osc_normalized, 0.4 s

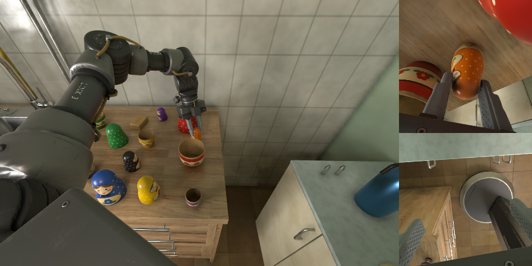R 355 -241 301, 0 0 -100, -78 -63 0, 110. L 577 332 77, -15 -31 -94, 90 -43 0, 34. Base. Head 31 43. Camera 121 43 563, 63 38 -68, 51 -86 0

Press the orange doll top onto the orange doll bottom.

[0.000, 0.000, 0.000, 0.000, 0.000, 0.000, -1.00, -0.012, -0.009, 0.351, -0.001, -0.002, -0.013, 1.00, 0.000, 0.000, 0.000, 0.000, 0.000]
